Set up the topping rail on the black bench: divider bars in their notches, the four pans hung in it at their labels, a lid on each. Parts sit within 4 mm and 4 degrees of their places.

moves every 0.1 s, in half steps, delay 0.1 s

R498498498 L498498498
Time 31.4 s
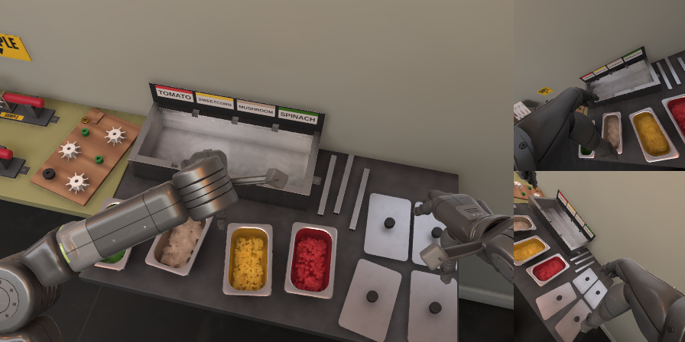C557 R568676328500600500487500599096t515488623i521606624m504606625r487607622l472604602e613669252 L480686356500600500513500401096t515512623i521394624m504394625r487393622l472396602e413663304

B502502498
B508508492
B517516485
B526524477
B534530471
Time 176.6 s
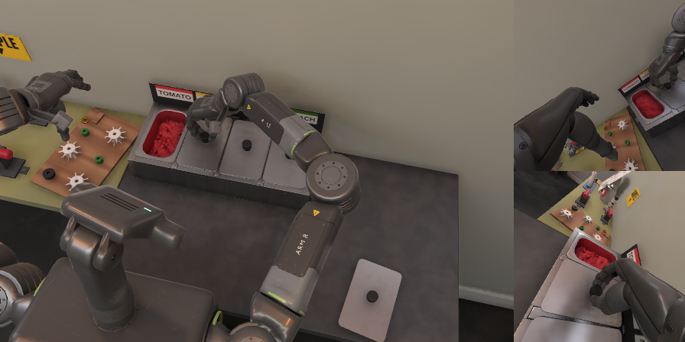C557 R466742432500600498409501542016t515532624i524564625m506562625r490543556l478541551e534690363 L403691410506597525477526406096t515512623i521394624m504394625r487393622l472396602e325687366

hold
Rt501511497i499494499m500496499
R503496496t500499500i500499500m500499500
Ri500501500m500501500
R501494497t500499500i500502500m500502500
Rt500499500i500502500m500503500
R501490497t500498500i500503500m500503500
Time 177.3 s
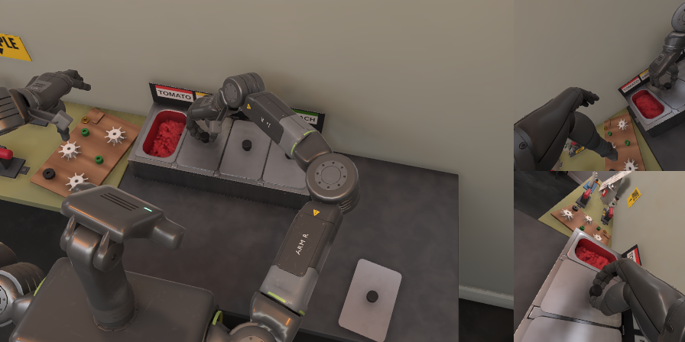C557 R466742432500600498409501542021t515529625i524566626m506564625r490543556l478541551e534690362 L403691410506597525477526406096t515512623i521394624m504394625r487393622l472396602e325687366

R501476497t500491500i500508500m500508500r500498504l500500502
R502462495i500507500l500499503
R501458472500502500500i500504500r500498507l501498506
R505462447r500500504
R530480425501504502500r500500504l500500503
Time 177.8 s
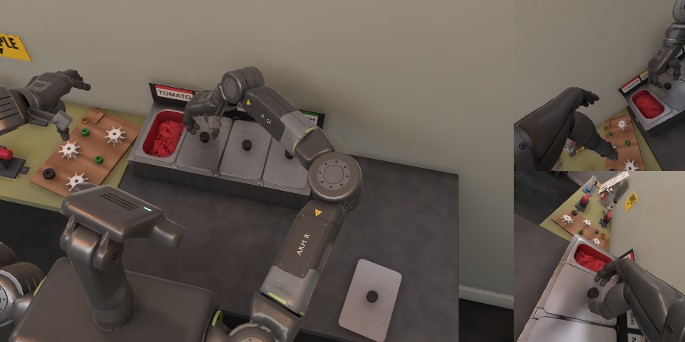C557 R466734428500600498410501543037t515521625i524573626m506572625r490541562l479539556e536685359 L403691410506597525477526406096t515512623i521394624m504394625r487393622l472396602e325687366

R559500416r500500502l500500502
R581514413500504500500r500500502l500500502
R585516418r500500502
R586518419500504500500
R586518419r500499501l500500501e571510412
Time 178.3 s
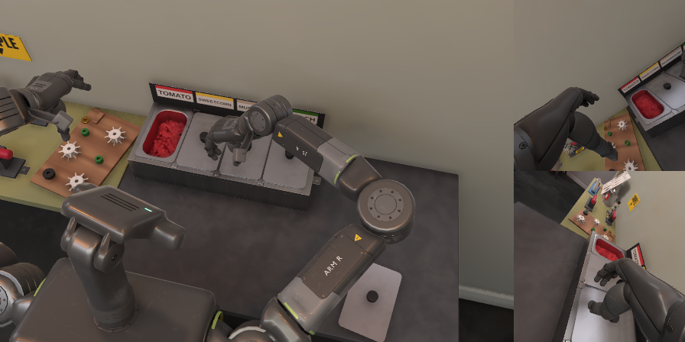C557 R484737407500600499411500546037t515520625i524573626m506573625r490541565l478539559e558684340 L403691410506597525477526406096t515512623i521394624m504394625r487393622l472396602e325687366

R586516419498504501500r500499501e566518408
R586516419e561526403
R586518419499504498500
R587518421
R586518419500504500500
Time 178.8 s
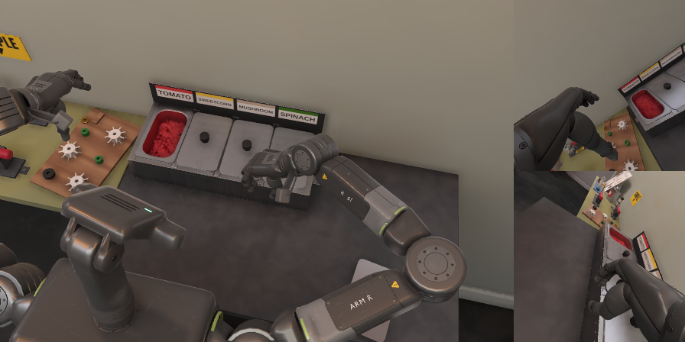C557 R504741389500600499412500548037t515520625i524573626m506573625r490540566l478539560e570689320 L403691410506597525477526406096t515512623i521394624m504394625r487393622l472396602e325687366

R584518420
R586518419499504498500
R587518421 L499498498
R586518419499502498500
R586518419500504500500
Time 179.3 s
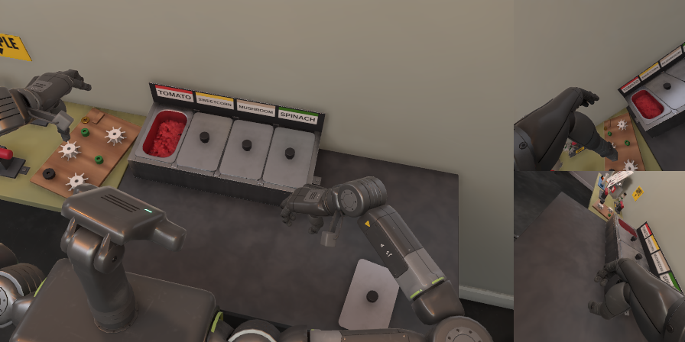C557 R528747367500600500414500551037t515520625i524573626m506573625r490540566l478539560e578704286 L404691410506597525477526406096t515512623i521394624m504394625r487393622l472396602e325687366

R584518420
R585516422499504498500e476554404
R585516422e472554415
R583516423499502498500
R583518423498504501500
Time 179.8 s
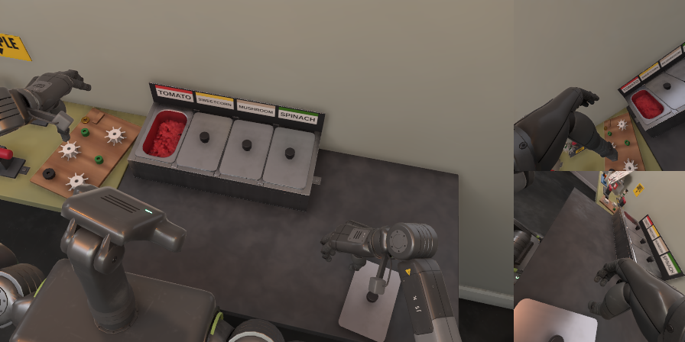C557 R549752347500600501416500554037t515520625i524573626m506573625r490540566l478539560e572718261 L404691410506597525477526406096t515512623i521394624m504394625r487393622l472396602e325687366

R578516430
R562512446499502498500e477522462
R542506464e485516476
R520502482e493510492
hold
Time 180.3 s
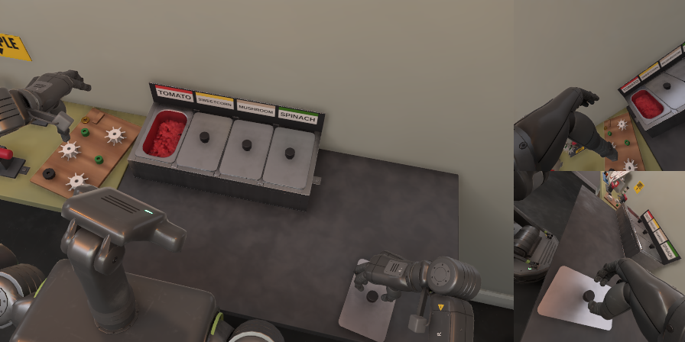C557 R563755334500600501416500555037t515520625i524573626m506573625r490540566l478539560e566724252 L404691410506597525477526406096t515512623i521394624m504394625r487393622l472396602e325687366

hold
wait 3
R497500504
hold
hold
hold
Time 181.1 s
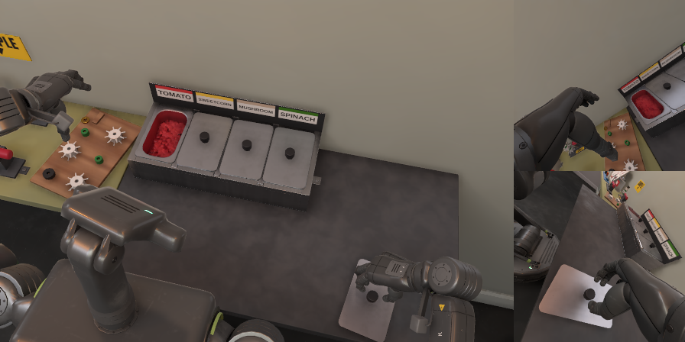C557 R563755335500600500416500555037t515520625i524573626m506573625r490540566l478539560e566724253 L404691410506597525477526406096t515512623i521394624m504394625r487393622l472396602e325687366

R499510503
R499524503498502501500
R500530500
R500526500
R498520501
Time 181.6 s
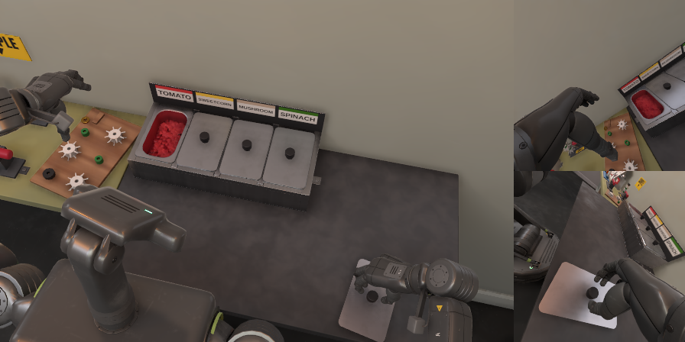C557 R563760335500600499417500556037t515520625i524573626m506573625r490540566l478539560e566723252 L404691410506597525477526406096t515512623i521394624m504394625r487393622l472396602e325687366

R498514501
hold
hold
hold
Rt500506500i500494500m500495500
hold
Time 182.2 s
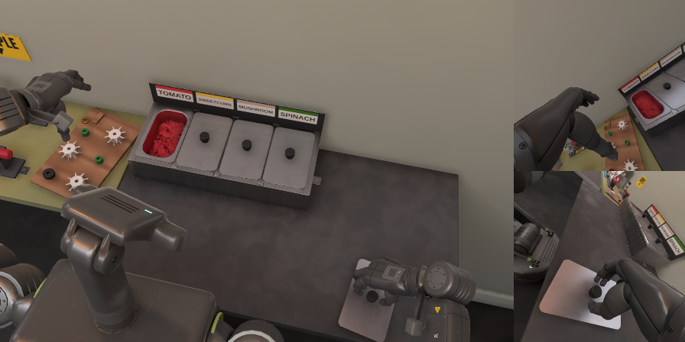C557 R563762335500600499417500556037t515520625i524573626m506572625r490540566l478539560e566723252 L404691410506597525477526406096t515512623i521394624m504394625r487393622l472396602e325687366

Rt500506500i500494500m500495500
Rt500505500i500494500m500495500
Rt500505500i500494500m500495500
Rt500505500i500494500m500495500
Rt500500499i499498500m500495500
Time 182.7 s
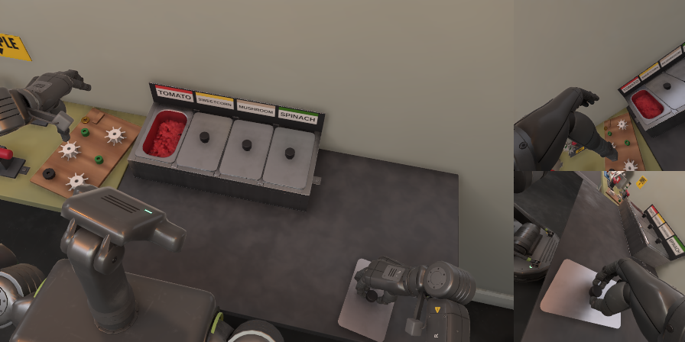C557 R563762335500600499417500556020t515528625i525563626m506563625r490540566l478539560e566723252 L404691410506597525477526406096t515512623i521394624m504394625r487393622l472396602e325687366

Ri499499499m500495500
Rt500504499i499496499m500500499
Rt501513497i499493498m500498498r500500499l501500499
Rt501521494i499490497m500495497r500500497l501500497
Rt502522494i498489497m500493497
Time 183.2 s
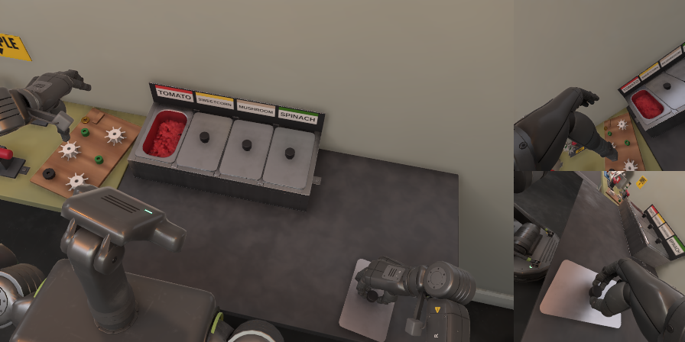C557 R563762335500600499417500556018t515529624i524562626m506562625r490540566l479539559e566723252 L404691410506597525477526406096t515512623i521394624m504394625r487393622l472396602e325687366

R498492501i498488496m499492497r500500497
R496478502r500500497l501500498
R485468510i498487496l501500498e505504509
R467464523500498500500t503520493m500492497r500500497l500500498
R444466539t503521493i497486496r500500497l500500498
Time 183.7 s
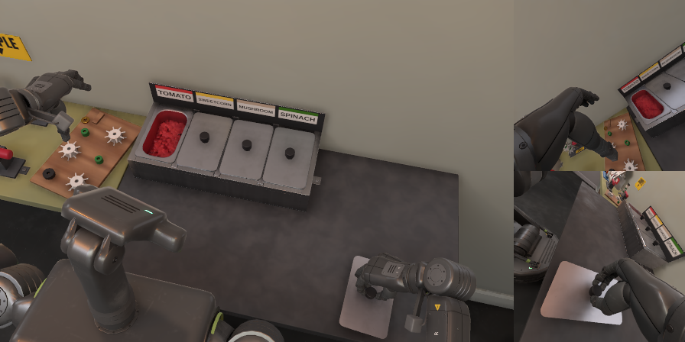C557 R560757337500600500417500555015t514531624i525563626m505560624r490540561l479539555e567723254 L404691410506597525477526406096t515512623i521394624m504394625r487393622l472396602e325687366

R427466553500496500500i497486495l500500498
R414464560r500501497l500501498
R410464565500496500500l500501498
R410464565
R411464562503496501500
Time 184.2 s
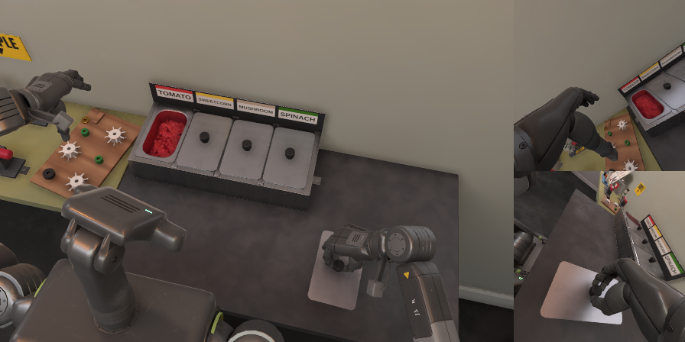C557 R539749352500600499415501553015t514531624i525562626m506560625r491541557l479540552e574713268 L404691410506597525477526406096t515512623i521394624m504394625r487393622l472396602e325687366

R411464562r499501499l500501499
R411464562501498502500
R412466561501498502500e508444598
R413464563501496502500r500502499e499438598
R413464563e490436603
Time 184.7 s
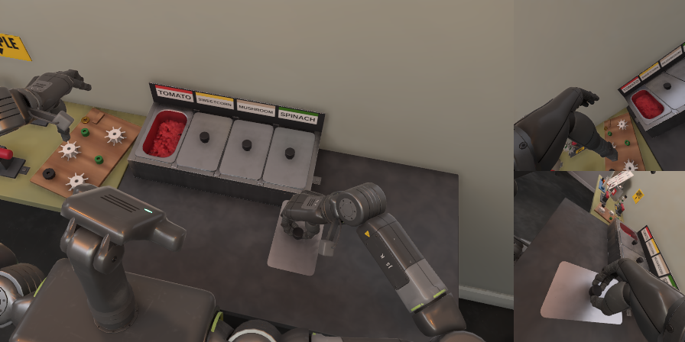C557 R517740368500600499414500550015t514531624i525562626m506560625r490542556l478541551e578700292 L404691410506597525477526406096t515512623i521394624m504394625r487393622l472396602e325687366

R412466561502498499500e481438604
R411464562502496499500e472440604
R412462561e465444599
R412466561501496502500e456450599
R412470564
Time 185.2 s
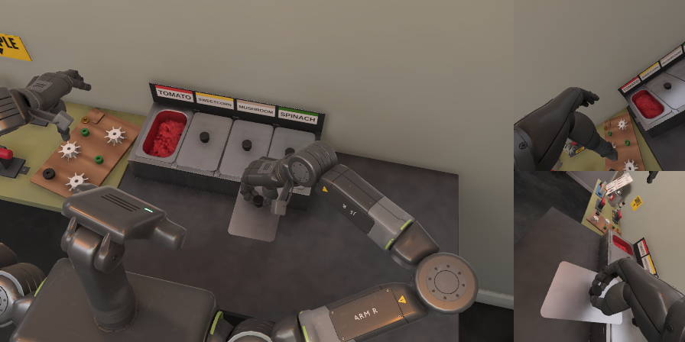C557 R497733382500600499412501548015t514531624i525562626m506560625r490543556l478541551e572687313 L403691410506597525477526406096t515512623i521394624m504394625r487393622l472396602e325688366

R412478564501498502500
R413484565503498501500
R412488568503496501500
R414494569
R414496569500496500500
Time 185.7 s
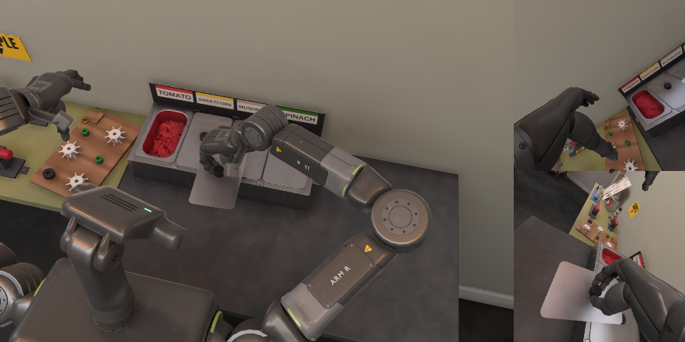C557 R472729402500600499411500545015t514531624i525562626m506560625r490543556l478541551e553678342 L403691410506597525477526406096t515512623i521394624m504394625r487393622l472396602e325687366

R415498571
R414498569
R416498568503498501500
R417498570503496501500t504521493i497485495
R421502572503496501500
